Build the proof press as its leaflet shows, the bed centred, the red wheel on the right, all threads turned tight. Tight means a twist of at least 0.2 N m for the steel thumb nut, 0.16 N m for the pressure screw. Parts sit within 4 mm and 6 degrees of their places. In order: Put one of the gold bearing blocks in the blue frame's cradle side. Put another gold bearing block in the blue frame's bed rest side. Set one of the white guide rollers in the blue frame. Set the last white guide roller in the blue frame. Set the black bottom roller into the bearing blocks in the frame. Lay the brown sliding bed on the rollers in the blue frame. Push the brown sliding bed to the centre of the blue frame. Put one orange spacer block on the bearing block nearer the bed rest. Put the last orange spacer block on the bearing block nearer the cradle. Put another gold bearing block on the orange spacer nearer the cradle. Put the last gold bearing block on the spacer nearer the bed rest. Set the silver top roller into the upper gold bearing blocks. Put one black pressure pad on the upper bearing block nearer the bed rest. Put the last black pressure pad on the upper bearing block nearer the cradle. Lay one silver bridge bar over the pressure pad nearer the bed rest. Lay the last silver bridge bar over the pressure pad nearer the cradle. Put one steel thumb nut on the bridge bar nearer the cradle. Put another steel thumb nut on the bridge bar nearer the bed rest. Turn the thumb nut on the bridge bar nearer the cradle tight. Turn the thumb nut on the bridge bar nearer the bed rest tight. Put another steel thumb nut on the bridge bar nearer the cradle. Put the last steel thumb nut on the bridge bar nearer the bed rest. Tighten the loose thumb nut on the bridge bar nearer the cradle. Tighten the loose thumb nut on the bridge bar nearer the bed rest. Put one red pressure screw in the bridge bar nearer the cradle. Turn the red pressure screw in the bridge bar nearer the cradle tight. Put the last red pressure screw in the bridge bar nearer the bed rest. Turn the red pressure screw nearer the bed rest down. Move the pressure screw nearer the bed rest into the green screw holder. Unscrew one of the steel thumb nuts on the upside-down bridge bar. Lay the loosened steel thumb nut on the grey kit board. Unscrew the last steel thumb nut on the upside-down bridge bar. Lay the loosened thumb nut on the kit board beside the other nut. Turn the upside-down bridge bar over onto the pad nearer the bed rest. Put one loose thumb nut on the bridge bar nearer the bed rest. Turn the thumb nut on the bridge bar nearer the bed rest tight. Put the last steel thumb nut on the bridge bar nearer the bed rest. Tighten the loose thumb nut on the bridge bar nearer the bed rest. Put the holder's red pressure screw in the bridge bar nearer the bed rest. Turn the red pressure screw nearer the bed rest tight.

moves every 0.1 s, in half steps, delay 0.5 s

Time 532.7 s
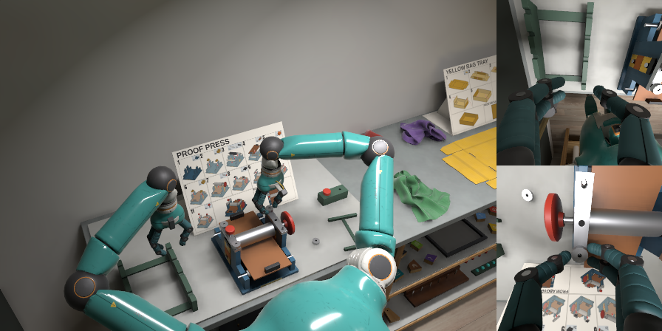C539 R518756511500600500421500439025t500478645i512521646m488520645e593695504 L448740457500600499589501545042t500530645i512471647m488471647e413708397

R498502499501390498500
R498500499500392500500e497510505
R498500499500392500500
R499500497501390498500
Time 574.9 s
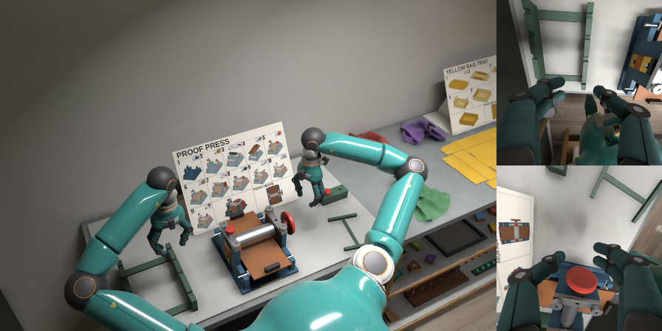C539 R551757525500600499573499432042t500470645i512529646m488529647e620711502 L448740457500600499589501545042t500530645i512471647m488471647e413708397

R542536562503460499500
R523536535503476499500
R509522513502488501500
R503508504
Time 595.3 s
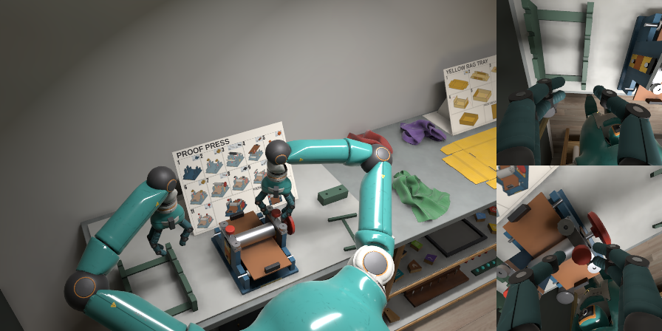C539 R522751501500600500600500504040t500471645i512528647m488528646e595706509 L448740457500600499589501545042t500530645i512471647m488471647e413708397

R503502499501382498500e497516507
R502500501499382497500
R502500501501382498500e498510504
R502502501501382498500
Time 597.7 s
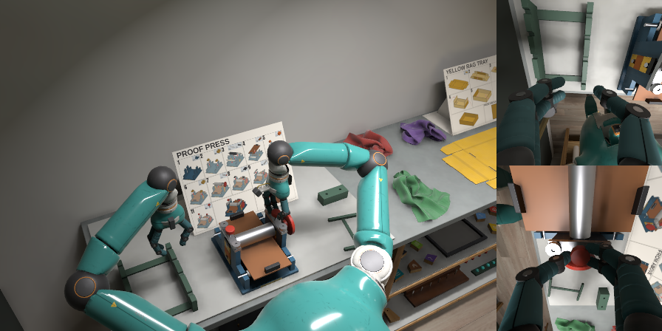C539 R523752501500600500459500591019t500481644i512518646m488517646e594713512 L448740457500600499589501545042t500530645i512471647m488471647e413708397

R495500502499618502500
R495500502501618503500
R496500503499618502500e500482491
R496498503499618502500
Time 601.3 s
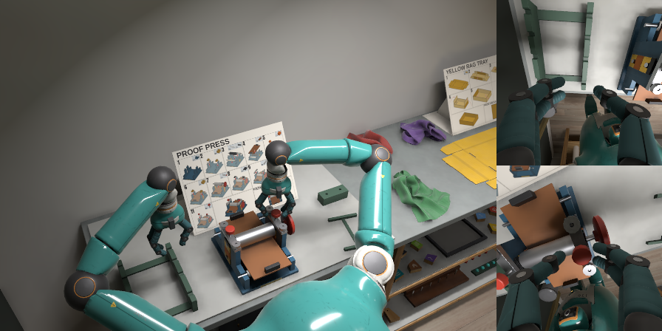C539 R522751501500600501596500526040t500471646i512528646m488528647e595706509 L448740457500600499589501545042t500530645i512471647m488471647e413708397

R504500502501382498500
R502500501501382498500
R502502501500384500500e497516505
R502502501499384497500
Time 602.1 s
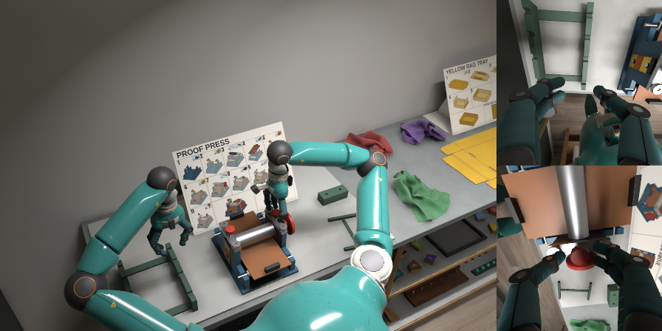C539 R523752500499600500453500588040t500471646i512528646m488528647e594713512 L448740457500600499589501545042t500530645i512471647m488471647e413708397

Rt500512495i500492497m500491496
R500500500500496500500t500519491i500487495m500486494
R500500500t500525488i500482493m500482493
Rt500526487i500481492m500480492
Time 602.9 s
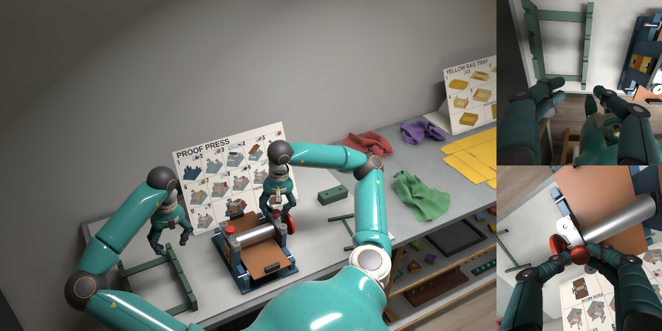C539 R523752501500600500400500499020t500481645i512518645m488517646e592718514 L448740457500600499589501545042t500530645i512471647m488471647e413708397

R496500498499618502500t500520491i500487495m500486495e506480492
R496500498500618500500t500518492i500488495m500487495
R496500498499618502500
R496500498499618502500t500521491i500486495m500485495e503482493
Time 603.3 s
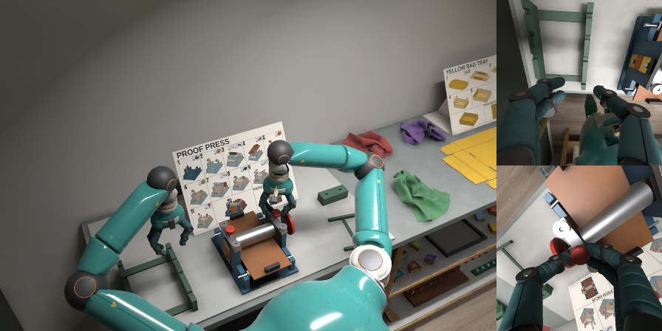C539 R523752501500600500403500525020t500481645i512518646m488517646e593717514 L448740457500600499589501545042t500530645i512471647m488471647e413708397

R496500500499618502500t500523489i500484494m500483493
R494500499501618503500t500524488i500483493
R495498502501618503500t500523489m500482493e502482492
R495498502499618502500
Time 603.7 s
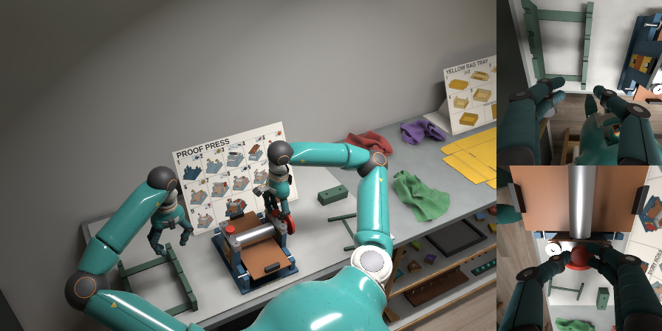C539 R523752501500600500459500591020t500481645i512518646m488517646e594714512 L448740457500600499589501545042t500530645i512471647m488471647e413708397

R495498502499618502500t500523489
R495498502499616502500e501484494
R496498503501616503500
R496498503501618503500
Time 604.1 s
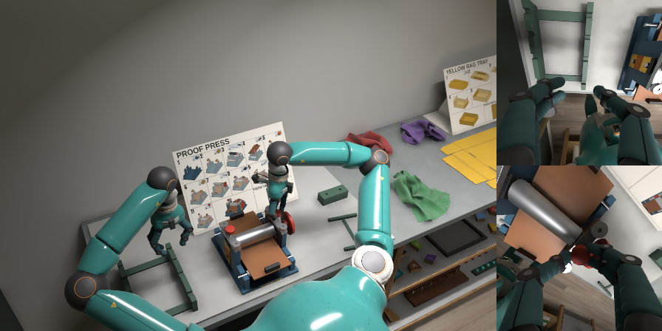C539 R523752500500600501546500589019t500482644i512518646m488518646e595710511 L448740457500600499589501545042t500530645i512471647m488471647e413708397

R496498503499618502500e502484492
R498498504499618502500
R498498504502618501500
R498498504502618501500e502482490
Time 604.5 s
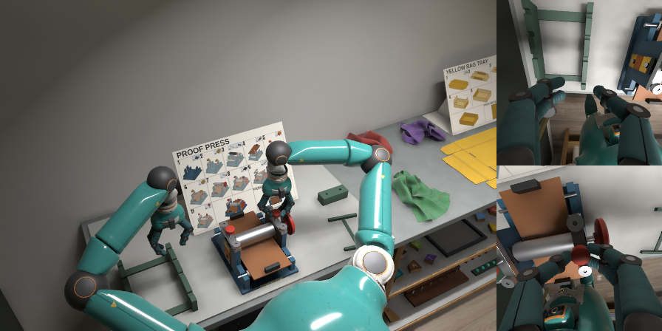C539 R522752501500600500598500520019t500482644i512518646m488518646e595707509 L448740457500600499589501545042t500530645i512471647m488471647e413708397

R499498502501618503500
R499498502501618503500
R500498500501618503500e505484489
R500498500501618503500
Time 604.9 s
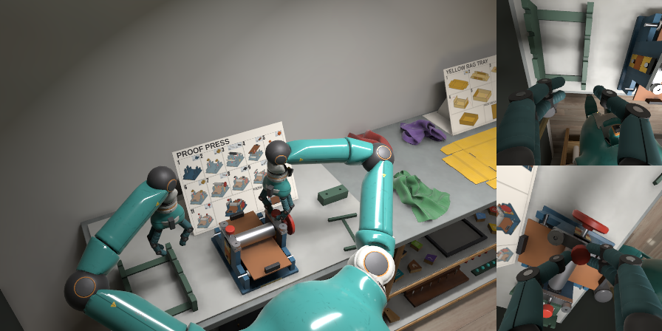C539 R522752501501600500577499436019t500482644i512518646m488518646e596704508 L448740457500600499589501545042t500530645i512471647m488471647e413708397

R500498500500618500500t500518492i500486495m500486495
R501498498500618500500t500506498i500495499m500495499e502482490
R501498498502610501500t500499500i500501500m500501500
R500498500500568500500t500498500i500502500m500502500
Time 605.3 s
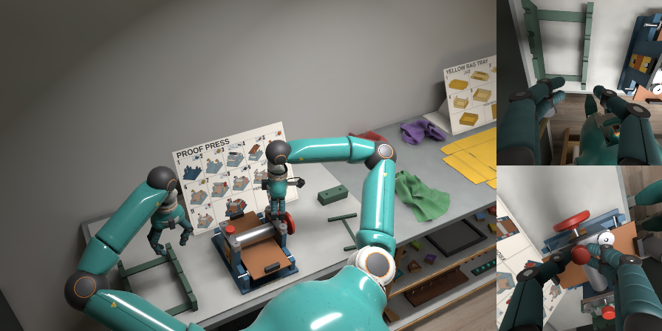C539 R523752501501600500498500400019t500482644i512518646m488517646e596701506 L448740457500600499589501545042t500530645i512471647m488471647e413708397

R500500500500516500500t500498500i500504500m500503500
R500498500500456500500t500497500i500504500m500504500
R497498501500408500500t500493500i500508500m500508500e497508505
R497500501500390500500i500506500
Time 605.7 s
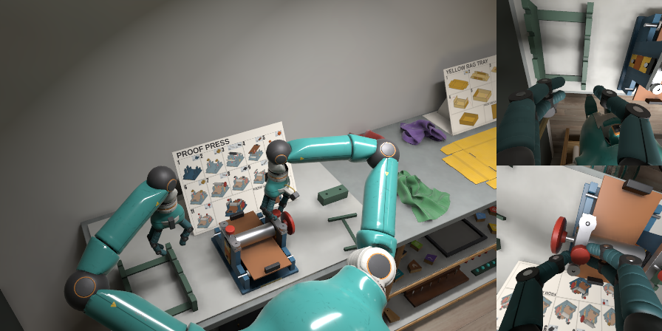C539 R523752501500600500421500438021t500480645i512518646m488518646e597698504 L448740457500600499589501545042t500530645i512471647m488471647e413708397

R497500501501388498500
R499500502501386498500
R497500501501386498500m500501500e497512507
R500500500501388498500
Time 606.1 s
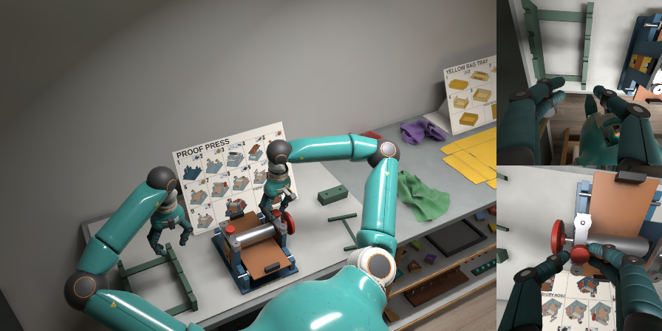C539 R523752501500600499425500434028t500477645i512522646m488521646e598697504 L448740457500600499589501545042t500530645i512471647m488471647e413708397

R498498499500386500500
R498500499498386499500e497510505
R498500499501386498500
R499500497501388498500
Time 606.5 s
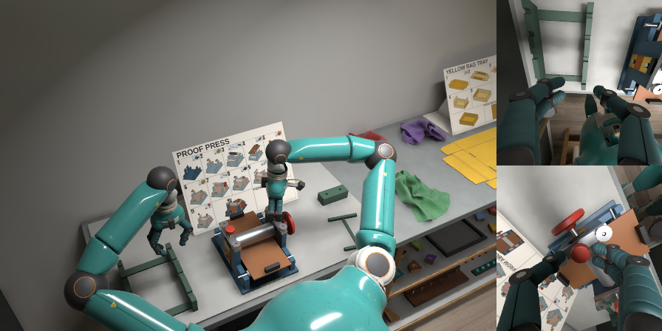C539 R522752502500600500501500400039t500471645i512528646m488527646e596700506 L448740457500600499589501545042t500530645i512471647m488471647e413708397

R499502497501388498500
R501502498500386500500e499512506
R501500498500386500500
R501500498501386498500
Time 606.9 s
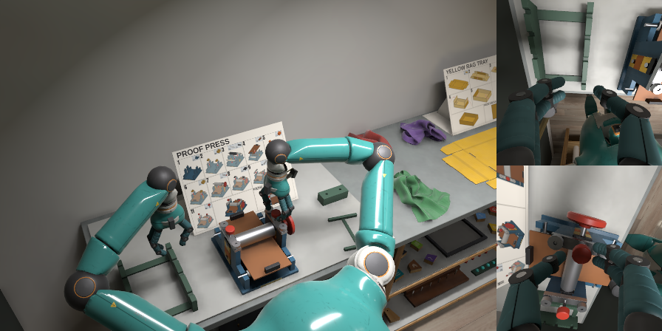C539 R522751501500600500576500436039t500471645i512528646m488527646e596703507 L448740457500600499589501545042t500530645i512471647m488471647e413708397

R501502498501386498500t500504500i500497500m500496500e497514505
R501502498500388500500t500511500i500489500m500489500
R501500498500396500500t500511500m500489500
R502500501501434498500t500510500i500489500m500490500
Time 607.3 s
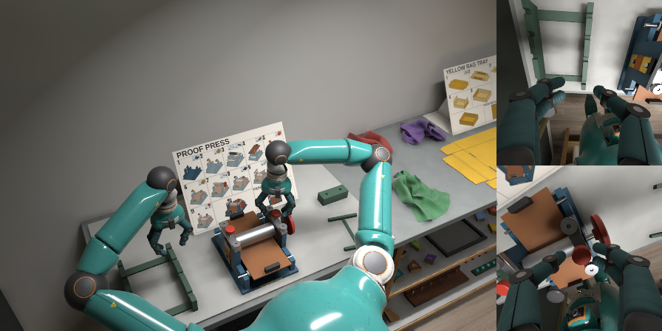C539 R522751501500600501596500527039t500471645i512528646m488527646e595707509 L448740457500600499589501545042t500530645i512471647m488471647e413708397

R500500500t500503498i500499499m500497498
R498500499500496500500t500513494i500493497m500490496
Rt500519491i500489495m500486494
Rt500516493
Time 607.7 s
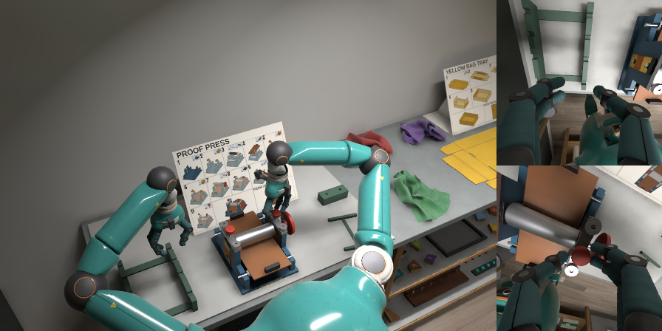C539 R522752501499600500553500585027t500478645i512522646m488522647e595709510 L448740457500600499589501545042t500530645i512471647m488471647e413708397

R499498502500508500500
R499498502500542500500t500518492i500487495m500483494e504488495
R501498503499580502500t500520491i500486495
R501498503499598502500t500522490i500484494m500480493
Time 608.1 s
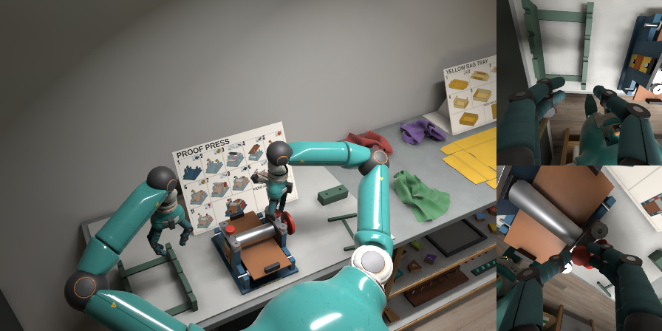C539 R522752500500600500535500594020t500482644i512518646m488519646e594711511 L448740457500600499589501545042t500530645i512471647m488471647e413708397

R501498503500600500500t500518492i500488496m500484494
R499498502500600500500t500521490i500486495m500482493e503484493
R499498502499600502500t500520492i500487496m500483494
R501498503499600502500t500519492m500484494
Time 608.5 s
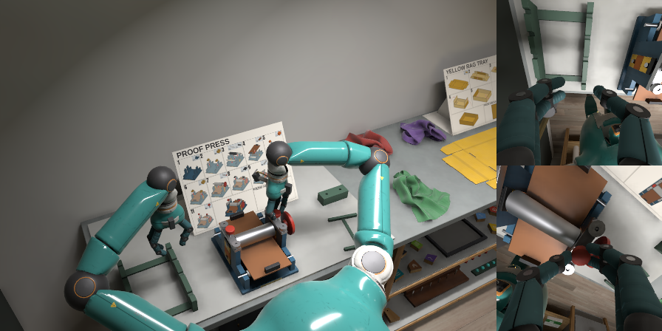C539 R522752501500600501555500584020t500482644i512518645m488519646e595710511 L448740457500600499589501545042t500530645i512471647m488471647e413708397

R499498502500600500500i500488495e503486493
R499500502500600500500
R499498502501600503500
R501498503501600503500t500521490i500485494m500482493e505488494
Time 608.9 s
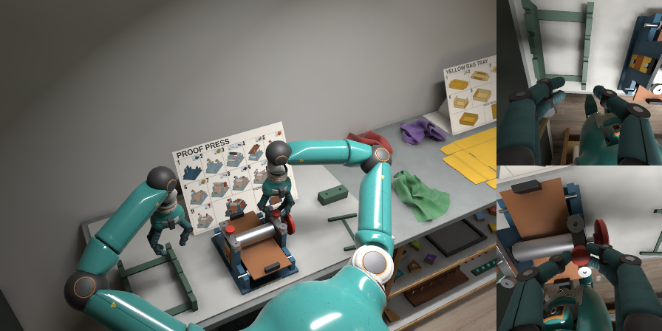C539 R522752501500600500597500523019t500482644i512517645m488519646e595707510 L448740457500600499589501545042t500530645i512471647m488471647e413708397

R501498503500594500500t500523489i500483494m500479492
R499498502500558500500t500526487i500481493m500477491
hold
Ri500481492m500477490
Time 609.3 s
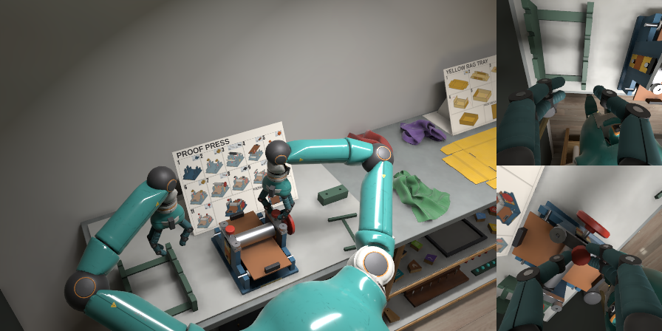C539 R522752501501600500586500449019t500482645i512518645m488519646e596704508 L448740457500600499589501545042t500530645i512471647m488471647e413708397

hold
R500498500502508501500
R500498500502548501500e503488493
R500498500499580502500
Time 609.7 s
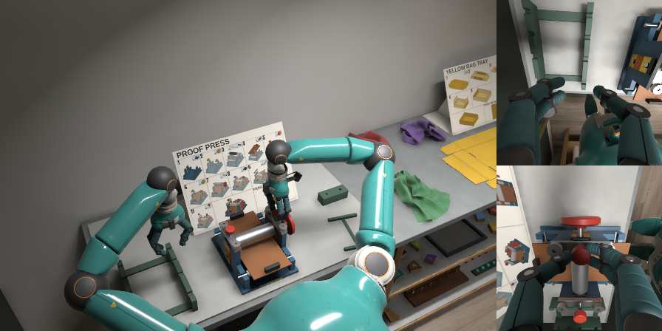C539 R523752502501600500548499412019t500483644i512518646m488519646e596703507 L448740457500600499589501545042t500530645i512471647m488471647e413708397

R500498500499560502500
hold
hold
hold
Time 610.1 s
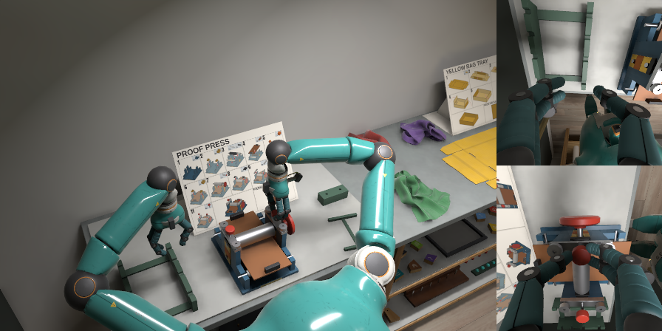C539 R523752502501600500541500409019t500483644i512518645m488519646e596703507 L448740457500600499589501545042t500530645i512471647m488471647e413708397

R497498501500486500500t500513495i500490497m500488496
R497498501500472500500t500501500i500499500m500499500
R499498502503480499500t500498500i500501500m500502500
Rt500497500i500502500m500503500
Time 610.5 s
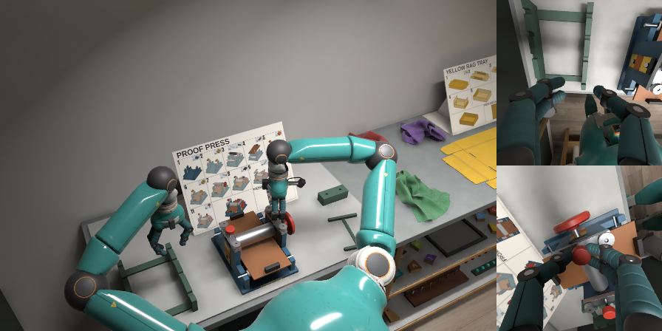C539 R523752502500600499509499400019t500483644i512517645m488519646e597701506 L448740457500600499589501545042t500530645i512471647m488471647e413708397

R500500500500498500500t500496499i500502499m500503499
R502496501t500492500i500507500m500507500
R511474505500498500500t500492500i500509500m500507500
R526454510500496500500t500493501i500507501
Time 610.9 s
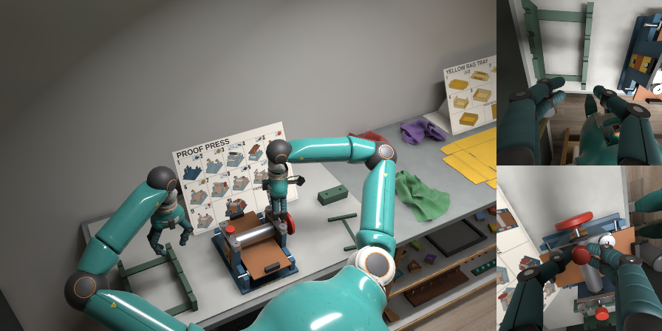C539 R523752502500600500521499402021t500482645i512519646m488520647e597701506 L448740457500600499589501545042t500530645i512471647m488471647e413708397

R559458521500492500500m500502500
R586472534500488500500i500501500
R598480540500486500500e584520478
R600482541501486498500e579520473
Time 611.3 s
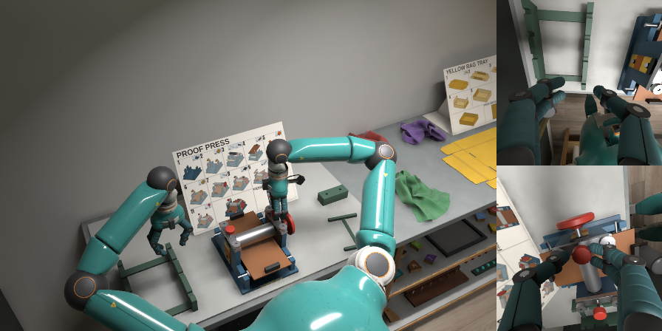C539 R523751502501600500523500403032t500475645i512524646m488525646e597701506 L448740457500600499589501545042t500530645i512471647m488471647e413708397

R598488540501486498500e573526472
R593494537499486497500e566528473
R570506529499488497500
R544518519501490498500
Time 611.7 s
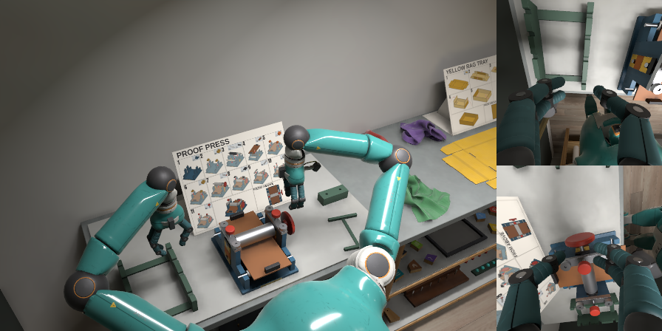C539 R537742508500600500529500404041t500471645i512529646m488529646e607703504 L448740457500600499589501545042t500530645i512471647m488471647e413708397

R521514508
R504504502
R498500499500500500500
hold
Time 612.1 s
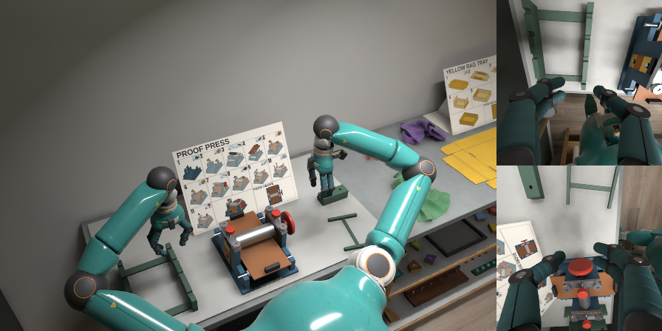C539 R560741517500600500540500409041t500470645i512529646m488529646e626709497 L448740457500600500589501545042t500530645i512471647m488471647e413708397

R500500500 L504502500500504500500t500496500i500505500m500505500
L526518497503520495500t500488500i500513500m500512500e500494491
L552540493507542490500t500488500i500513500m500512500e495504491
L570554491510558487500i500508500m500508500e492518498
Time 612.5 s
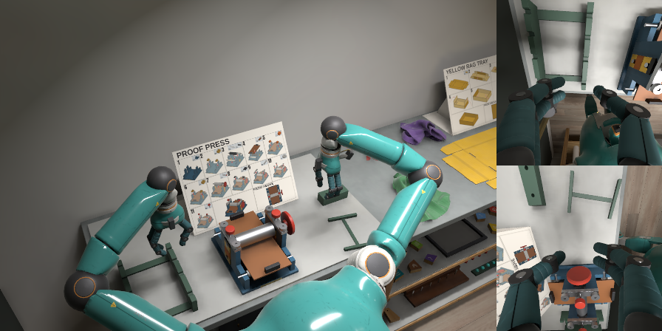C539 R562742518501600500543500410041t500470645i512529646m488529646e628711496 L448740457500600499589501545042t500530645i512471647m488471647e413708397

L584564491513570486500t500492498i500507498m500507498
L589568489516574485500t500497500i500503500m500504500
L591568490518574486500t500493498i500507498m500506498
L589568489521572488500t500486494i500512496m500511496
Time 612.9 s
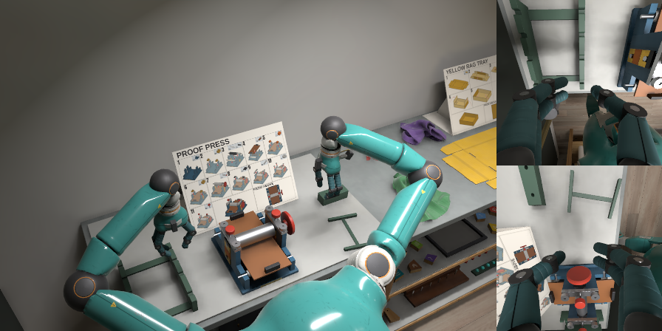C539 R562743518501600500543500410041t500470645i512529646m488529646e629711496 L452743457502600501594498535028t500523646i512478647m488478647e413708397

L587566490523570489500t500498500i500502500m500502500
L568556492519556492500t500505503i500496502m500497502
L545544495514536493500
L523524498506518496500t500505502i500496501
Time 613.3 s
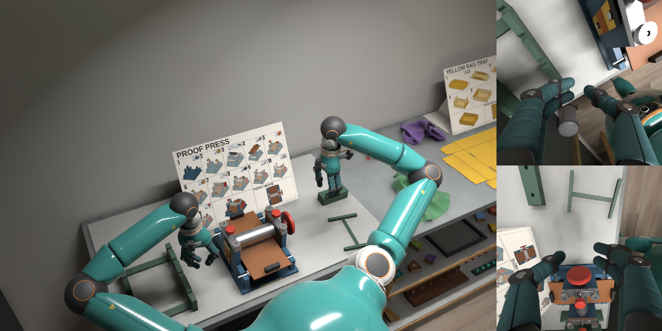C539 R562742518501600500543500410041t500470645i512529646m488529646e628711496 L471757455514599507598488482012t500515645i512486646m488486646e411714398

hold
Lm500499500
hold
L498502499
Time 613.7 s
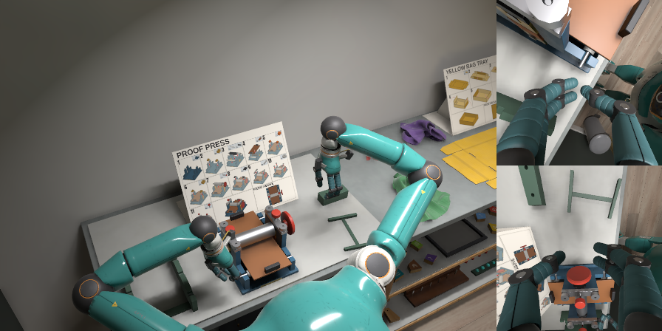C539 R562742518501600500543500410041t500470645i512529646m488529646e628711496 L487771453524596513577489438006t500512645i512489646m488489646e411724405

L498516499
L500528500
L502528501
L504522502
L505512504
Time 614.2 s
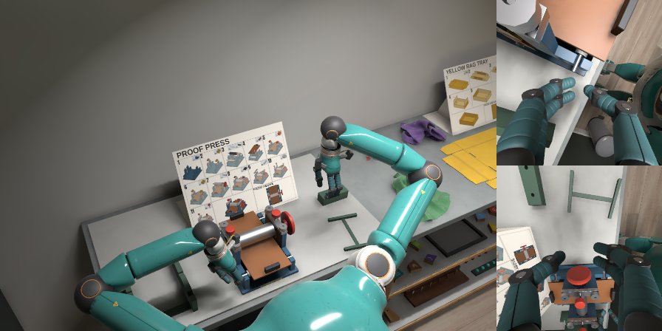C539 R562742518501600500543500410041t500470645i512529646m488529646e628711496 L489772453526596513574489434012t500515646i512486647m488486647e411726407

L509504504
L509500504
L509500504
hold
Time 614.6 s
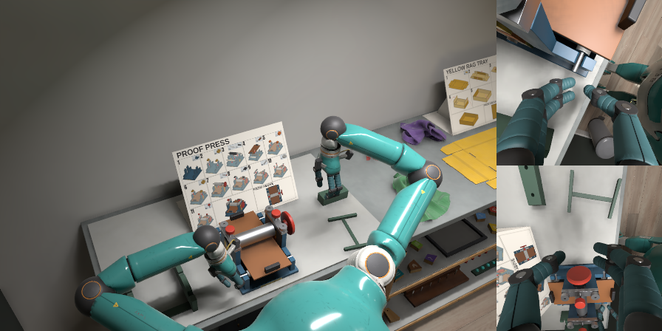C539 R562742518501600500543500410041t500470645i512529646m488529646e628711496 L489778453526596513574489434012t500515646i512486647m488486647e411729407

L499498502
L491492496
L484482492
R500500500 L487468494
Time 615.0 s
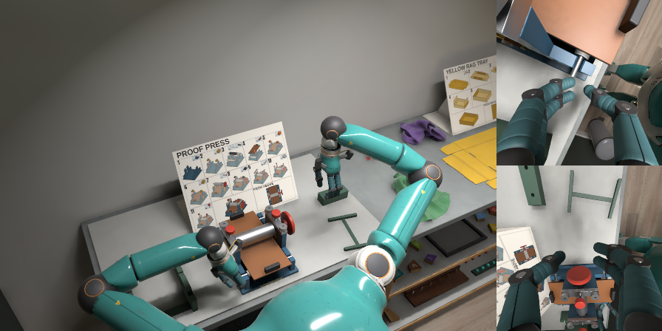C539 R562742518501600500543500410041t500470645i512529646m488529646e628711496 L491779454526596513574489434012t500515646i512486647m488486647e412730409

L495460497
L498472499
hold
hold
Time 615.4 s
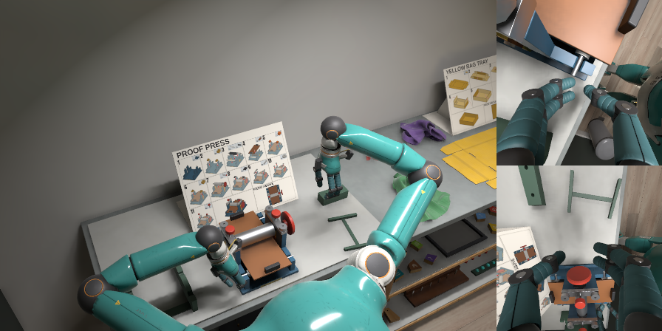C539 R562743518501600500543500410041t500470645i512529646m488529646e628711496 L490777454526596513574489434012t500515646i512486647m488486647e412729409

hold
L487500527502506501500
L472502555505514503500
L460502576505520503500e504514515
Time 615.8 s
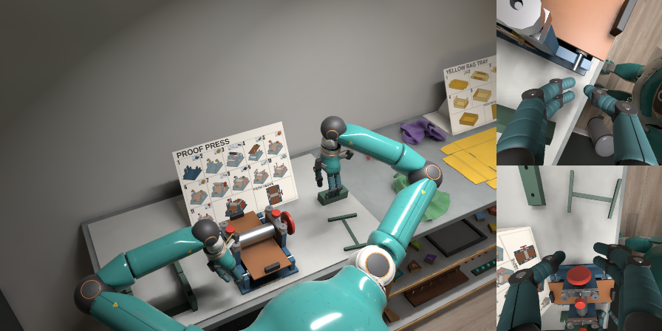C539 R562743518501600500543500410041t500470645i512529646m488529646e628711496 L489771453526596513574489434012t500515646i512486647m488486647e411726407

L454502589505522503500e508512521
L451502594507524503500e514514531
L450502596509524504500e517516535
L450500596509524504500e523508540
L451502590507522503500
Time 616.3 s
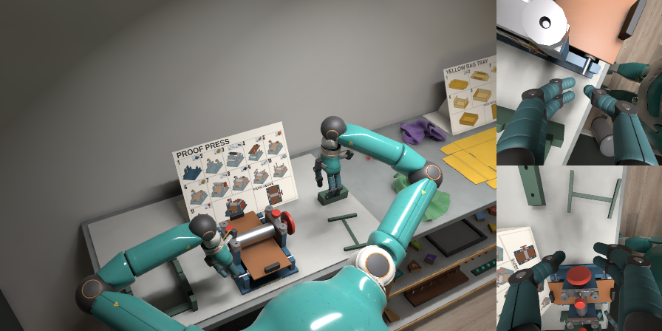C539 R562742518501600500543500410041t500470645i512529646m488529646e628711496 L486771459526596513571490430012t500515646i512486647m488486647e412728408

L462506571507518503500
L475510548505512503500
L487506523504506502500
L497502507
